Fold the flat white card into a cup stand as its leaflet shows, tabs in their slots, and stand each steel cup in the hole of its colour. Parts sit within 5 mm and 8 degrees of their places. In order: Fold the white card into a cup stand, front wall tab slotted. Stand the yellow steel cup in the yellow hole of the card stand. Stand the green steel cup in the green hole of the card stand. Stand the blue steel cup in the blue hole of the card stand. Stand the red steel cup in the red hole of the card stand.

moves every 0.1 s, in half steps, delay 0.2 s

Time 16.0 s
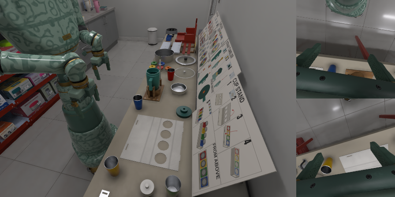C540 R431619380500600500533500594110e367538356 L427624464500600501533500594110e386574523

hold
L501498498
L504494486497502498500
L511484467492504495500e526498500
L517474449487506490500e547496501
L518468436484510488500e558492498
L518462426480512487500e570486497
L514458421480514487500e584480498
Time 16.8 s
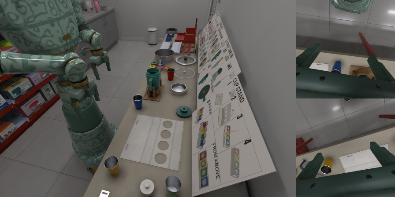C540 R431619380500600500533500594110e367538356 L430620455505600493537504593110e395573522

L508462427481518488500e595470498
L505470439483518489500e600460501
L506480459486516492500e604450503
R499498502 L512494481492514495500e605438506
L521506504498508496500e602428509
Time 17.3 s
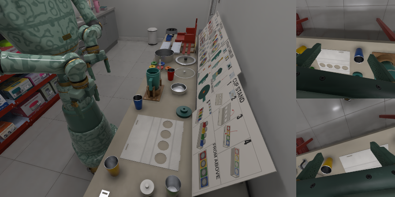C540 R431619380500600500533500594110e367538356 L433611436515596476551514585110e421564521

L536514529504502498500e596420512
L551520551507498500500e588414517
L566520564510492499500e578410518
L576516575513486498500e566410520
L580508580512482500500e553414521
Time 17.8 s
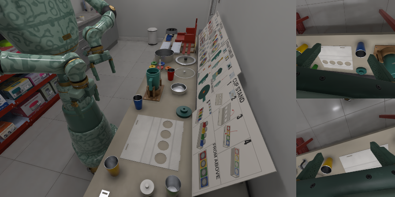C540 R430619380500600500533500594110e367538356 L443614442518596476554510583110e446542525

L578502579510480499500e541422521
L571498572508480498500e531432519
L560494563507482497500e523444516
L547492550504486498500e516456512
L529494532503490499500e509472508
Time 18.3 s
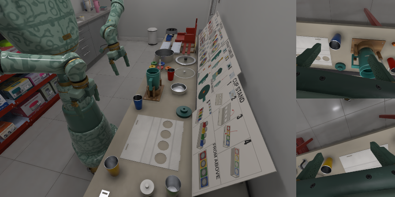C540 R431619380499600500533500594110e367538356 L463615462523597488539502592110e456522530

L515496514
hold
hold
hold
hold
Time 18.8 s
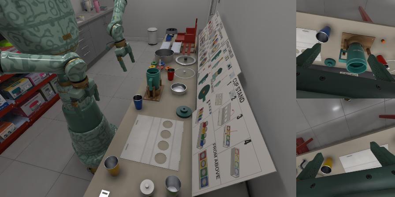C540 R431619380499600500533500594110e367538356 L469614468524597491533500594110e457518531

hold
L497498501
hold
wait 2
R500500500500456500500
R500500500500414500500
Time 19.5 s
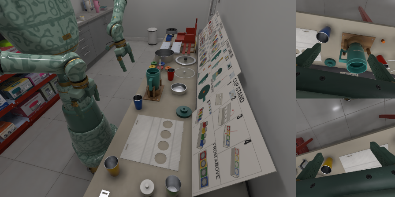C540 R431619380500600500533500594110e367538356 L469614468524597491534500594110e457518531

R500500500500400500500
R499498502500398500500
R499498502500398500500
R498500499500400500500
R498500499500400500500
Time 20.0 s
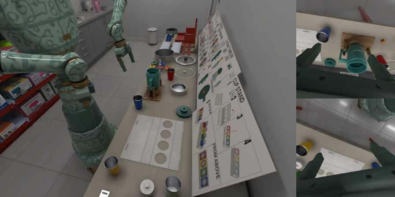C540 R431619380499600500445499583110e368537356 L469614468524597491534500594110e457518531

R500498500500406500500
R500498500500442500500
hold
R499500502500498500500
hold
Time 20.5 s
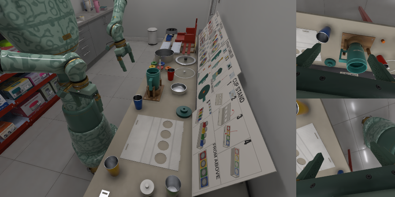C540 R431619380499600500406499533110e368537356 L469614468524597491534500594110e457518531

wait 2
R500498500
Re499502494 Le502500501
L499498502
Re497506493 L499498502e502504504
Re497508493 Le502506504
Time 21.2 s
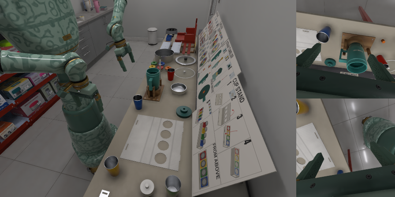C540 R430619380499600500406499533110e368537355 L469614468524597491534500594110e458519532

Re498510492 Le505506503
Re498508492 Le505506503
R498498499500500500500e497510493 Le504508505
Re497512493 Le504508505
Re498514492 Le504508505
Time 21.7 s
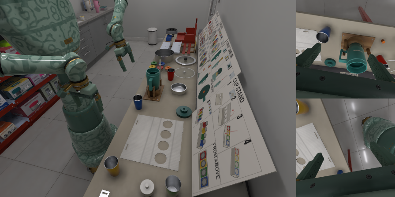C540 R431619380499600500406499533110e368540353 L469614468524597491534500594110e459520533

Re499516490 Le506510506
Re499516490 L500498500e506510506
Re499518490 Le506510506
Re499518490 Le506510506
Re499520490 Le506512506
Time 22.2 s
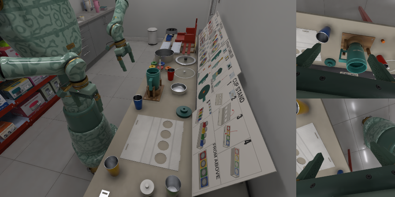C540 R431619380500600500406499533110e367544351 L469614468524597491534500594110e460523534

Re499520490 Le506512506
Re501522491 Le506514506
Re501520491 Le506514506
R499498502e501520491 Le504512505
Re501520491 Le504512505
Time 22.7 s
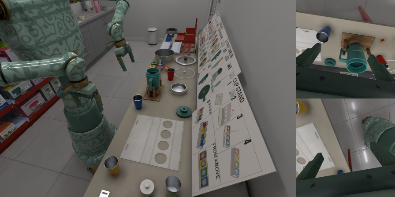C540 R430619380499600500406499533110e367550348 L469614468524597491534500594110e462527536

Re501520491 Le504512505
Re503520492 Le504512505
Re503520492 Le504512505
Re504520490 Le504514505
Re504520490 Le504514505
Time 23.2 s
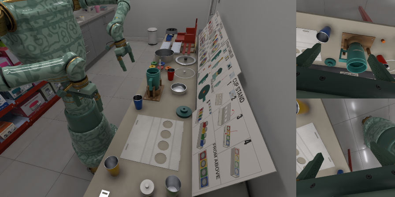C540 R431618380500600500406500533110e367555346 L469614468524597491534500594110e463530538

Re504522490 Le504514505
Re504522490 Le504514505
Re505524492 Le502516504
Re505524492 Le502516504
Re505522492 Le502516504
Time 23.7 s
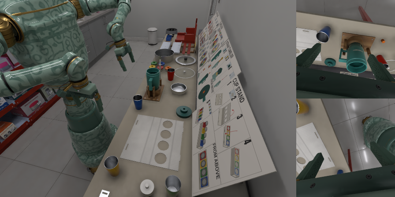C540 R430618380500600500406500533110e368562343 L469614468524597491534500594110e463534540

Re505522492 Le502516504
Re507522493 Le502514504
Re507522493 L499500502e502514504
R499500502e507522493 Le502516504
Re507522493 Le501516503
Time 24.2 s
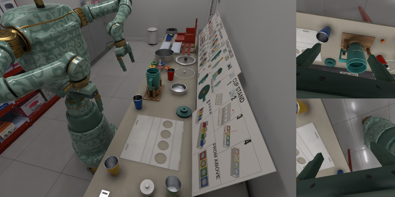C540 R431618380500600500406500533110e370568341 L469614468524597491534500594110e464538541

Re507522493 Le502516501
R500500500500500500500e507520493 Le502516501
Re509520494 Le501516503
Re509520494 Le501518503
Re509520494 Le502518501
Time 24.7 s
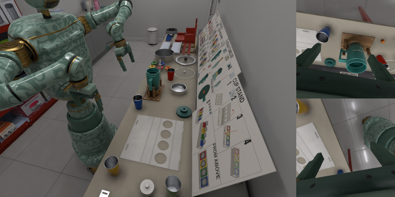C540 R431619380500600500406500533110e372574339 L469614468524597491534500594110e464543543

Re508520495 Le500518500
Re508516495 Le500514500
Re508514495 Le500512500
Re507512497 Le500512500
R499502502e507512497 L500502500e501512498
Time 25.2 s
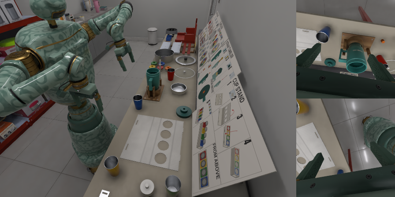C540 R431618380500600500406500533110e374578337 L469614468524597491534500594110e464547543

Re507510497 Le501512498
Re504510498 Le500510500
Re504508498 L499500502500498500500e500508500
Re504508498 Le500508500
hold
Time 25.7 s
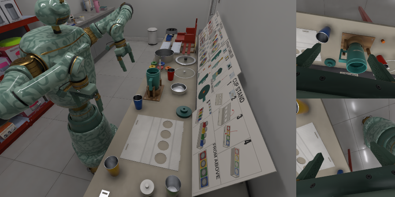C540 R431619380500600500406500533110e375581337 L469614468524597491533500594110e464550544

Re503504499 Le501504498
Re503506499 Le501504498
Re503504499 Le501504498
L500502500
hold
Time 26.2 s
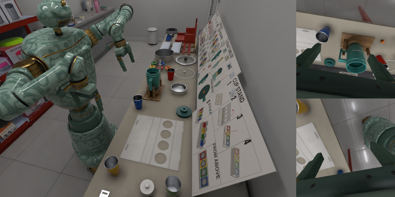C540 R431619380500600500406500533110e376582336 L469614468525597491533500594110e464551544

hold
hold
B501498500
B504494501
B508490503
B512486504
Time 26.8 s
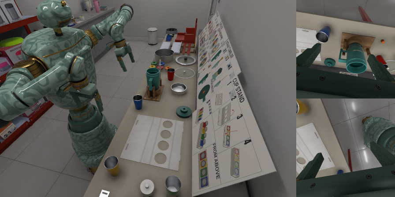C540 R431619379500600500406500533110e376582335 L469614467525597491533500594110e465551543

B515481505
B517477506
B520474507
B522471507
B524469508
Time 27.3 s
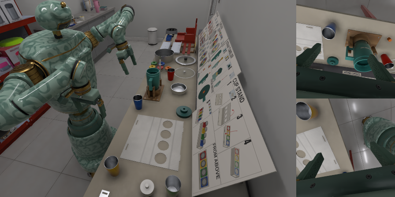C540 R437619367500600500405500531110e384582322 L474614456525597492531500595110e468551532

B525468509
B525468508
B525468508
B525468508
B524469508
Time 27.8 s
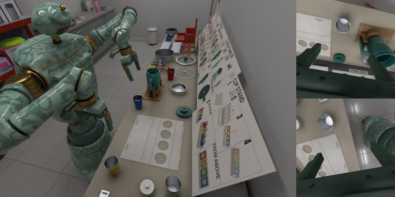C540 R448619349500600500404500528110e396582302 L481614438525597492528500596110e473551514

B523471508
B520474507
B517477506
B515481505
B512485504
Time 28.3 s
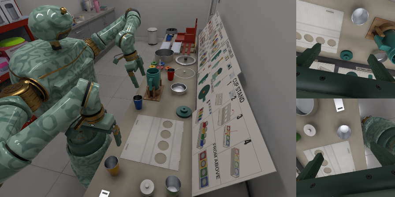C540 R458619333499600500403499525110e407582285 L489614423525597493525500597110e478551499

B508489502
B504494501
hold
hold
hold
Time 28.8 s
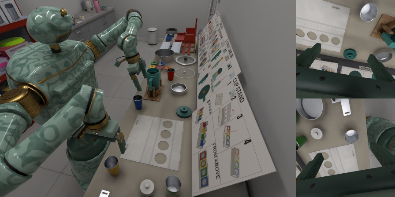C540 R461619327500600500403500525110e410582279 L491614419525597493524500597110e480551494

hold
hold
hold
R519500512500500500466 L498510496499500494490
R543500522 L496522491498500492500
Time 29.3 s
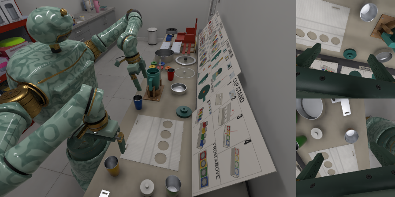C540 R461619328500600500403500525110e410582279 L491614419525597493524500597110e480551494

R564502530 L496530488498500492500
R574506536 L494534487496500491500
R579514540 L493540484496502491500
R581520541 L492544483497502489500
R582528542 L491548480497500489500
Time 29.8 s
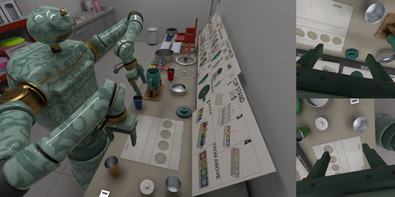C540 R478621336499600500403499525076e428583288 L490623415533594491525500597100e483554489

R581534541 L491550480496500491500
R577540539 L491550480496500491500
R575546539e551544558 L491550480497500489500
R571554537 L489550479497502489500
R569560533 L489550479496502491500
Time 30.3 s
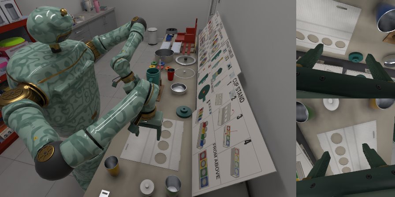C540 R500631347498600500403498525076e445590304 L488637410542590489524500597100e488560478

R565560531 L491550480496500491500
R564562533 L491548480496500491500
R565562531 L490544482497500489500
R562560529 L491540485497502489500
R552552526 L494534487496502491500
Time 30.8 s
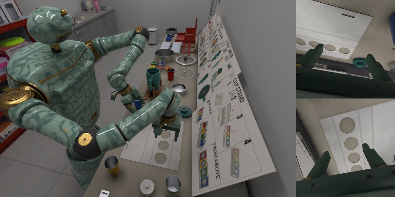C540 R519648356498600500403498525076e456601324 L485651404551585487525500597100e491569465

R543540522499502494500 L495526490498500492500
R525522513 L497514493499500494500
R508506503499500497500 L498504496
hold
hold
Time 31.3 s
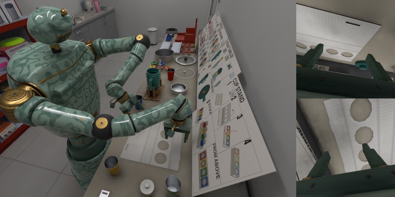C540 R528657361499600500403499525076e460603338 L485657401556582485525500597100e491575459

R498534499 L496512502
R498570499 L493524500
R497576501499498497500 L494528499
R497564501499498497500 L493528500e503542502
R497542501 L493528500e504556512
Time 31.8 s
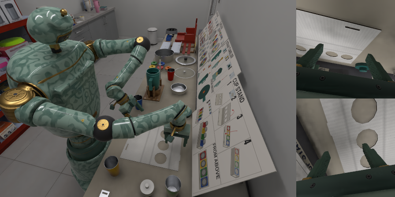C540 R528669361500600500403500525076e459608340 L484662401555582485525500597100e491579458

R501520503500500500478 L493528500e503560514
R499506502 L493528500e500560514
R499502497 L493526500e498556515
L497516498e498534511
hold
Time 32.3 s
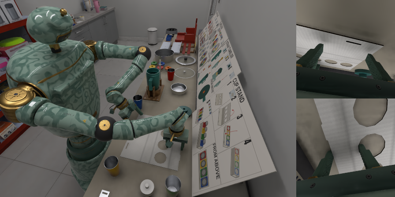C540 R528674361500600500403500524060e458610342 L482670401556582485525500597100e492594461

R499502497498500499492 L500500500
hold
hold
hold
hold
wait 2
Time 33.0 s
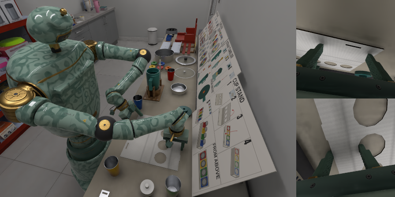C540 R528674361500600500403500524060e458610342 L482670401556582485525500597100e492596462

hold
R501494498497500493500 L505516503502502501500e499524516
R502484501497500486500 L511530509502504501500e496546533
R499474502494500475500 L507520507e496534526
R496468502491498469500 Le498518511
R493470503492498467500
R491470504494498468500
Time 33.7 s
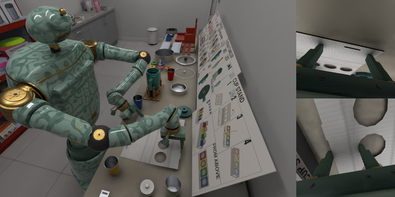C540 R528669361519598494405520524060e454613329 L483672402556582484527500596100e491601466

R488468504492498467500 L505518508
R484468507492498467500
R483472508492498467500
R481474507492498467500 L506518506502498501500
R480472509491496469500
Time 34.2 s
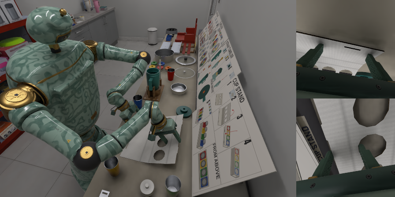C540 R525660361551585486418553522060e447615316 L483672402555582484528500596100e491601466

R477470511492498471500
R468456513492498471500
R463448515494498475500
R475466510497498486500
hold
